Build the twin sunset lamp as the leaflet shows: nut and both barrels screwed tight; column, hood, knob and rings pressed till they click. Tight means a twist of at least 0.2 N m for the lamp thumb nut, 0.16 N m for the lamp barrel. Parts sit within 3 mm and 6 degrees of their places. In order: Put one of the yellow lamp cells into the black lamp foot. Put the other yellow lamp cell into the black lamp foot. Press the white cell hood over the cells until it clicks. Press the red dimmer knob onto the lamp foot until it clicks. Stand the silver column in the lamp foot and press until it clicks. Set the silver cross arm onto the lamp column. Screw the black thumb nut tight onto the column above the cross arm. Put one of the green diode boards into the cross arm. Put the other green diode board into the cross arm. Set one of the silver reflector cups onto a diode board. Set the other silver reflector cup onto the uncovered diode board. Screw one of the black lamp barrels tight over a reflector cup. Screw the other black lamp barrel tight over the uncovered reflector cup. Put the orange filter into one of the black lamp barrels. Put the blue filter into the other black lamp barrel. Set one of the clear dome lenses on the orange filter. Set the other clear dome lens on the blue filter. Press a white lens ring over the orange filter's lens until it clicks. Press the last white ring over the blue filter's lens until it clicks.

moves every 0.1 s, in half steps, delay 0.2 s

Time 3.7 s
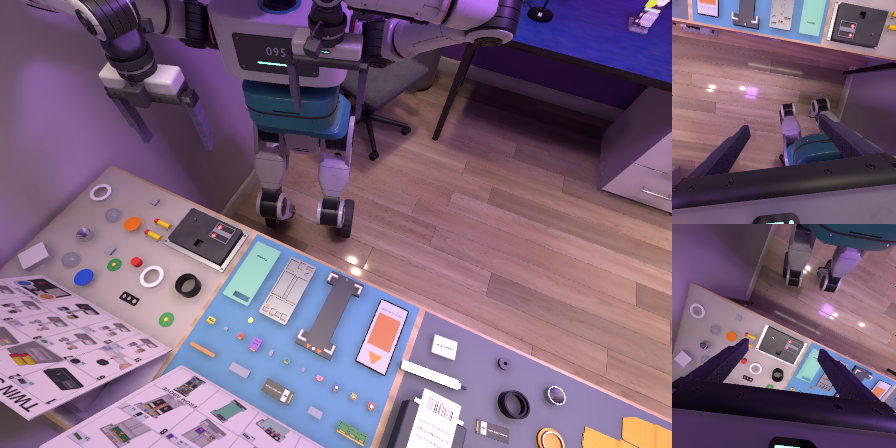C561 R417637374500600500599500486128e362582423 L498635399500600500401500514128e571582401

hold
B500500505
B500500516
B500500532
L502500500 B500500547
R504500499 B500500558
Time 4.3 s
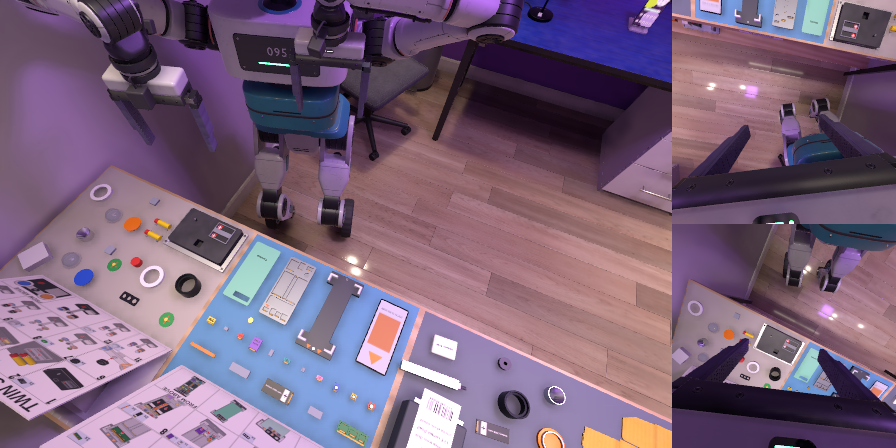C561 R422637371500600500600500491128e364582418 L501635400500600500400500509128e575582406

B500500566
B500500569
L502500502 B500500568
B500500563
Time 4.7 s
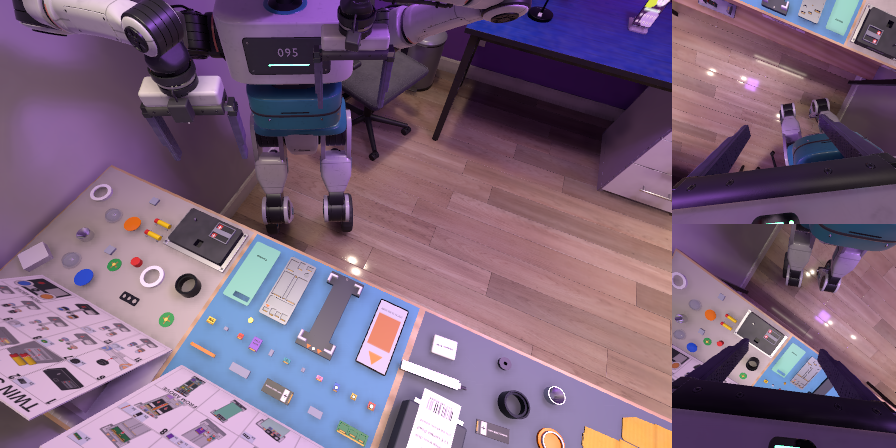C561 R445637363500600500599500513128e377582398 L516635408500600500401500487128e585582428

L500500500 B500500555
B500500543
B500500528
R498500500 L498500500 B500500512
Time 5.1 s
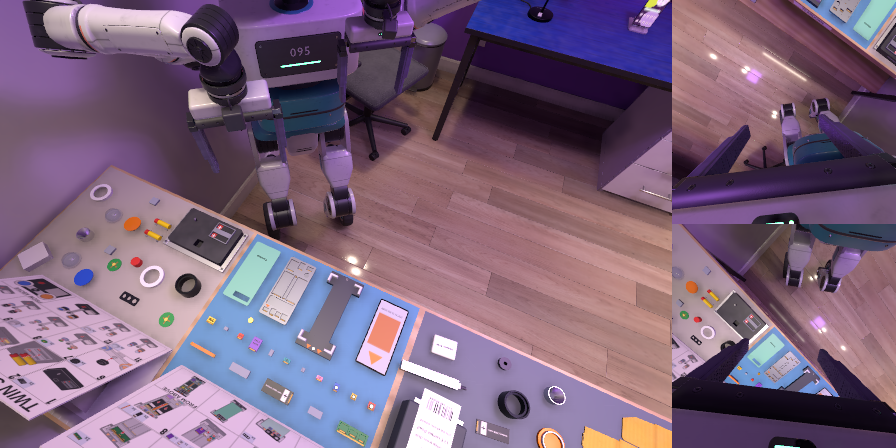C561 R461637361500600500596500527128e390582383 L524636415500600500404500473128e591582448

R496500499 L496500499
hold
hold
hold
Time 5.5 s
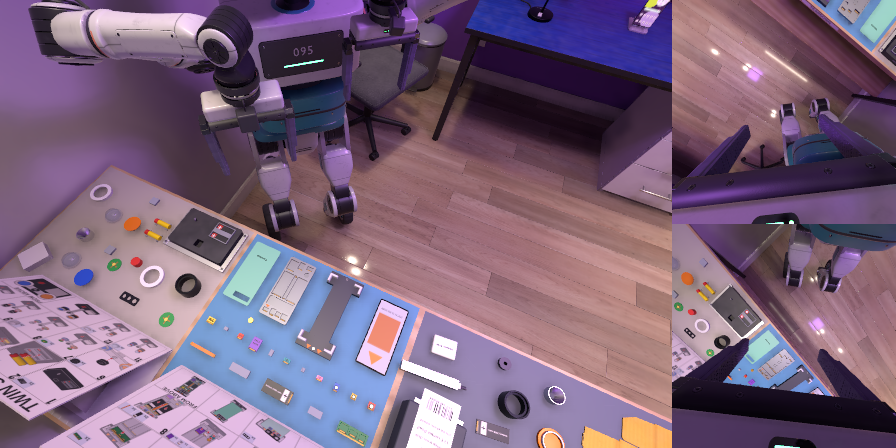C561 R462637360500600500596500529128e392582381 L525636416500600500404500471128e591582450

R480514498500504500494
R456530497500514500483
R436544495500534500500
R424552494500552500481
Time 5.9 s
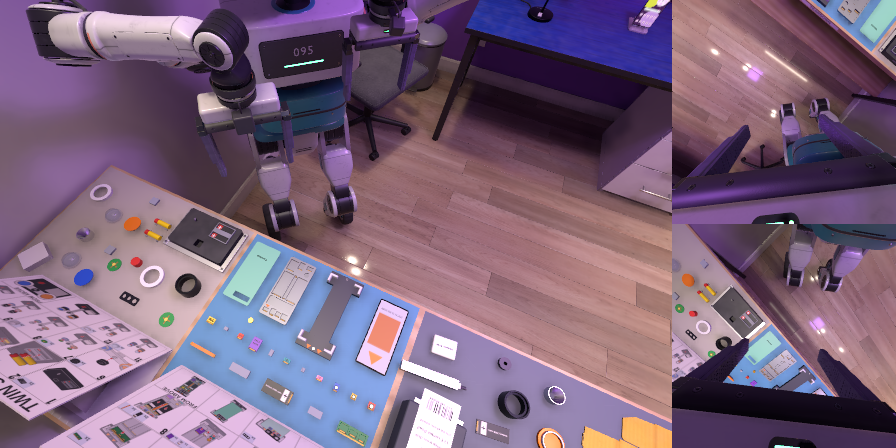C561 R458640360500600500597500525120e387584382 L525636416500600500404500471128e591582450

R417556495500564500500e428532530
R417556495500570500489e429532534
R417556495500570500500e434540533
R417556495502570500490e438546534
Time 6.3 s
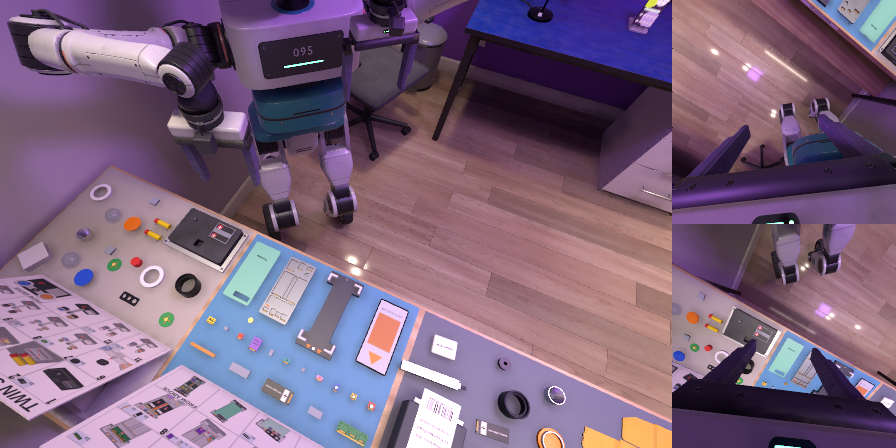C561 R441652358500600500598500479090e372592387 L525635417500600500404500471128e591582450

R417556495502572500500e441550537
R417556495500572502489e445552539
R415558494500572502500e451554541
R416558492500572502489
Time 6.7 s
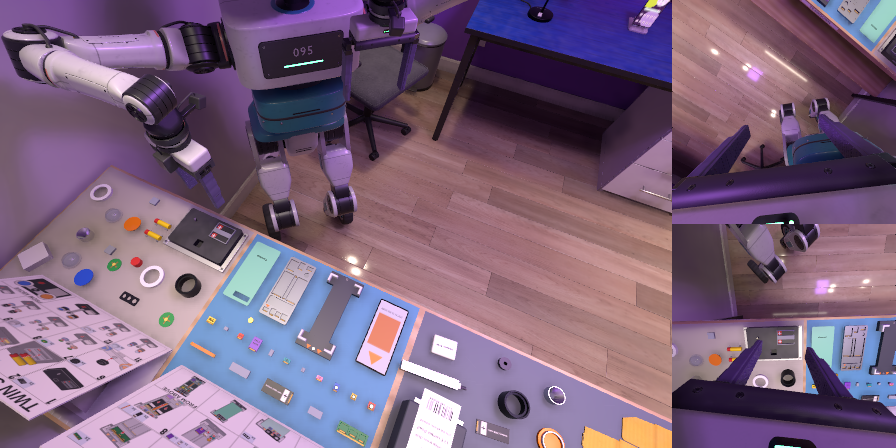C561 R420666357501600500568500427069e358603396 L525636417500600500404500471128e591582450

R417556495500570502500
R417556495500570502490
R417556495500572500500
R417558495500572500489
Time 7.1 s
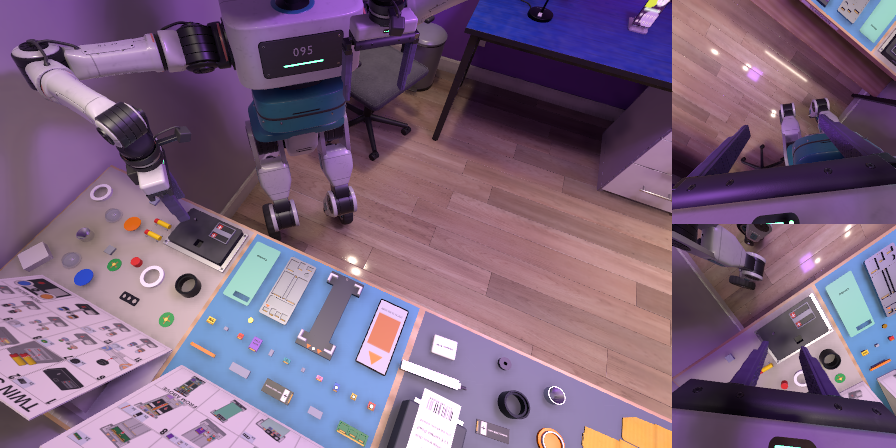C561 R404677355500600500527500404048e348616405 L525636416500600500404500471128e591582450

R415558494500570502500
R418556493500568502491
R426556493500554502500
R440554495500534502500
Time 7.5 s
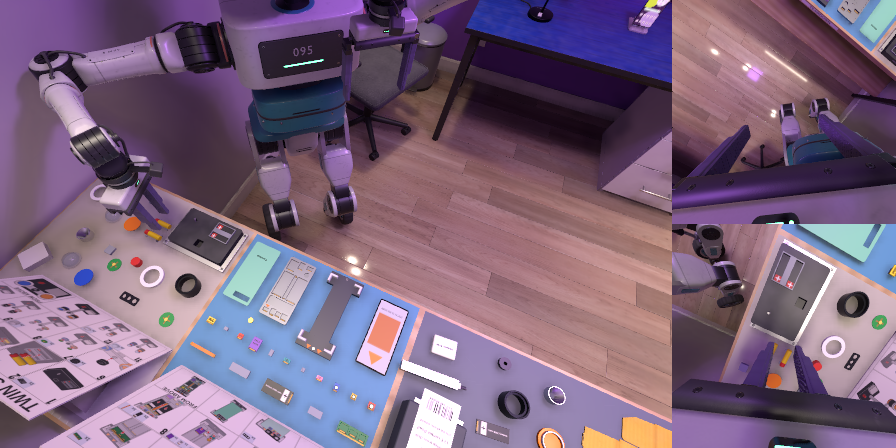C561 R386690354501600500473500404028e343628416 L525636417500600500404500471128e591582450

R464546498500516502500e495506515
R486534499e497494504
R498518500500500500500
R500506498
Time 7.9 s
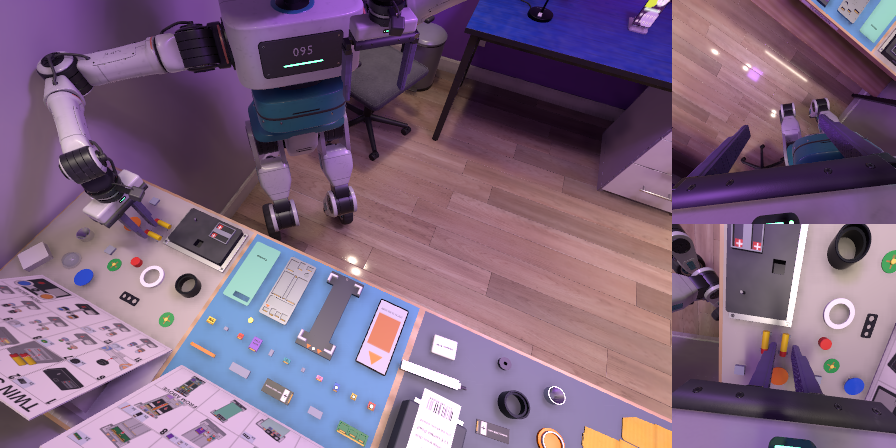C561 R377700353500600500458500409028e342630420 L525636417500600500404500471128e591582450

hold
hold
hold
R500510500
R500522500
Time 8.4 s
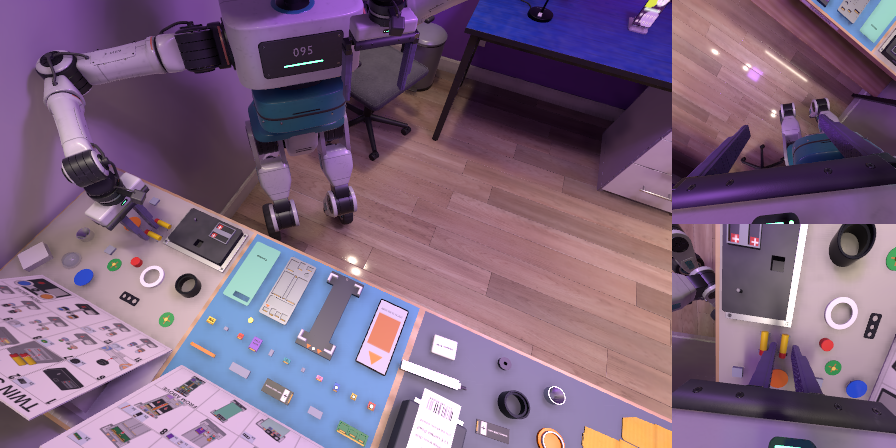C561 R377701353500600500458500409028e342629419 L525636416500600500404500471128e591582450

R500524500
R500518502
R500510500
R500506500
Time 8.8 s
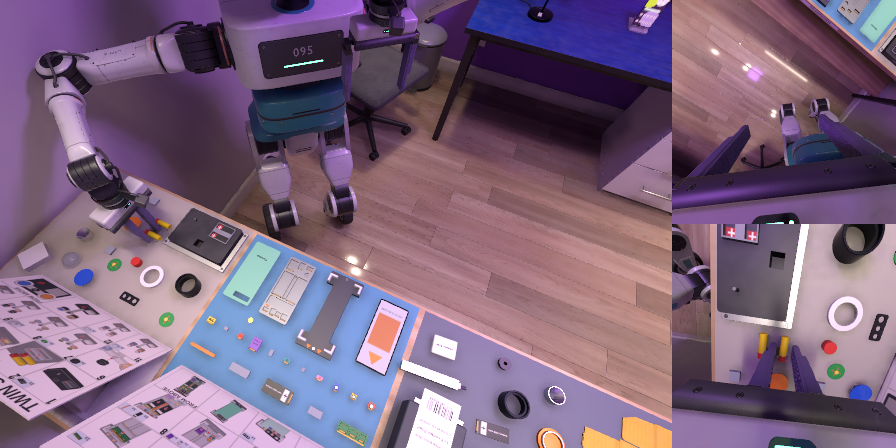C561 R377705353500600500458500409028e343629419 L525636416500600500404500471128e591582450

hold
hold
R500500500500500500482
hold
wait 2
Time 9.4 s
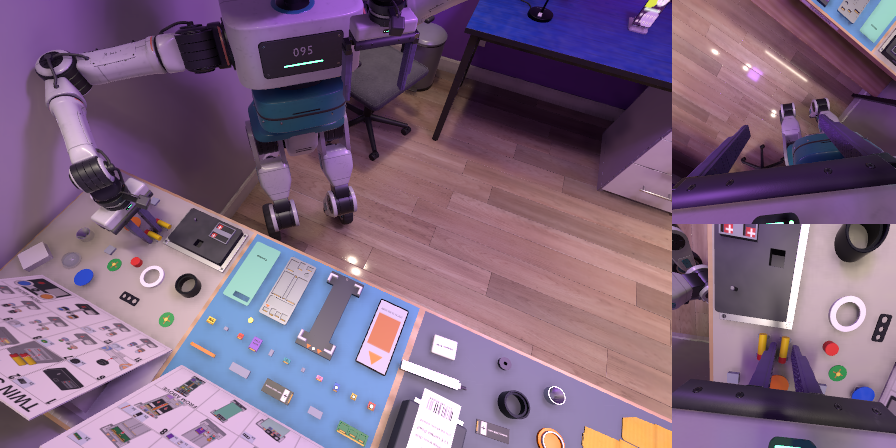C561 R377706353500600500458500409028e343629419 L525636417500600500404500471128e591582450

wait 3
R500500500500500500495
hold
hold
R500476500
R506452499
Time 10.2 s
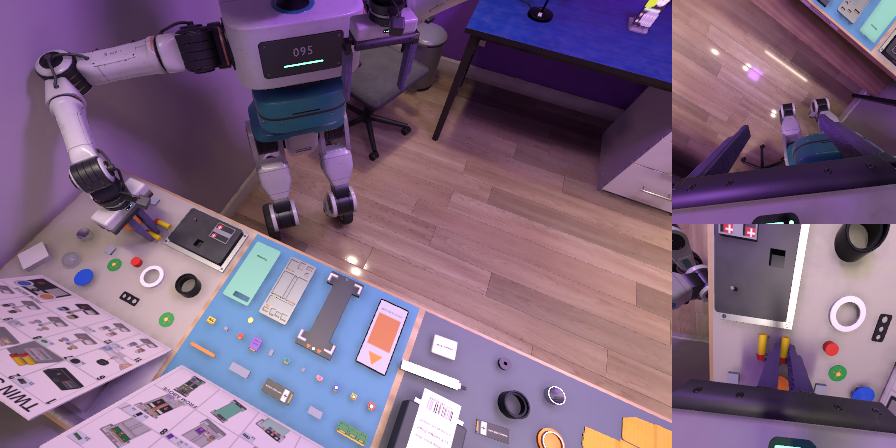C561 R377706353500600500458500409013e343629419 L525636416500600500404500471128e591582450

R528436502
R553436503
R577456502500500502500
R595482504
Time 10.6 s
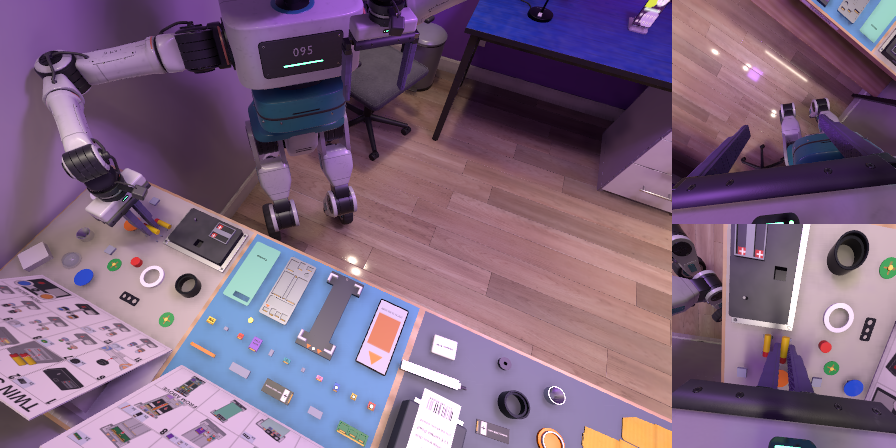C561 R383694353500600500458500409013e343628417 L525636417500600500404500471128e591582450

R604496503
R605502504e532462435
R604502503e539460433
R602502503e547458432
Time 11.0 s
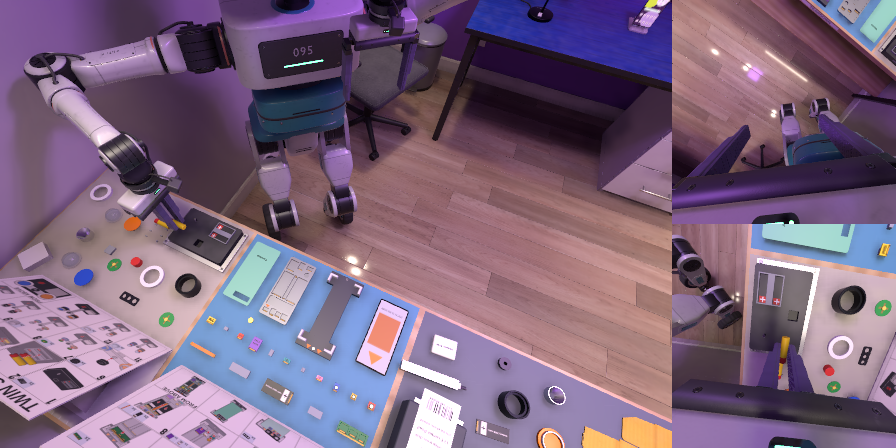C561 R408691354499600500458499409013e349620404 L525635416500600500404500471128e591582450

R593504503
R579504502
R551512502
R524520501
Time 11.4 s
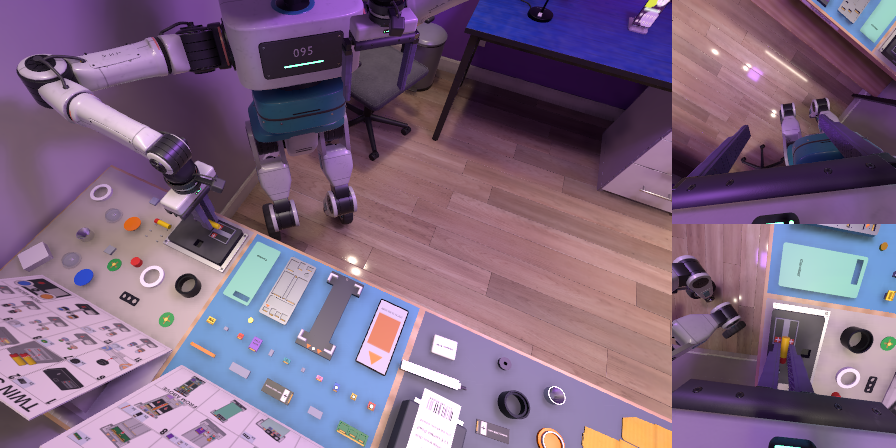C561 R425692355499600500458499409013e360613390 L525636416500600500404500471128e591582450

R508514500
hold
hold
hold
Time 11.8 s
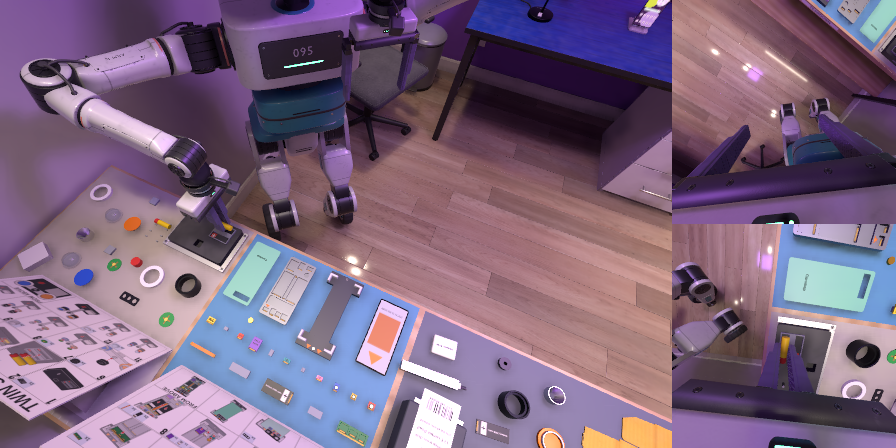C561 R428695356500600500457500409013e362613387 L525636417500600500404500471128e591582450

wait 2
R500510500
R500520500
R498520500
R498516500
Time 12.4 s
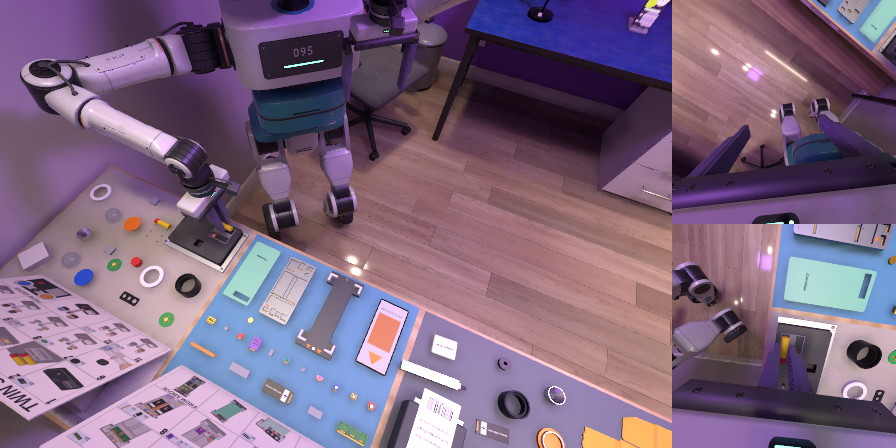C561 R428698356500600500458499409013e362613387 L525636416500600500404500471128e591582450

R500510500
R500504500500502500510
R500502500500502500504
hold
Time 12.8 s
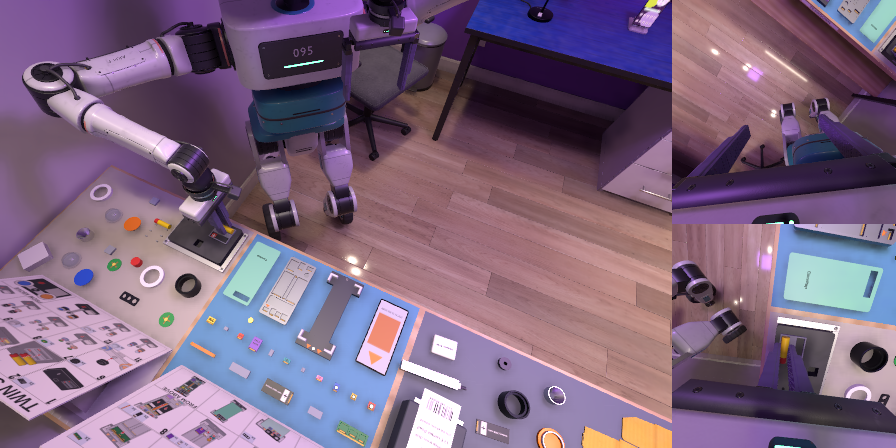C561 R428699356499600500457500410013e362614387 L525636416500600500404500471128e591582450

hold
hold
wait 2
R498478500
R489458502500498500503
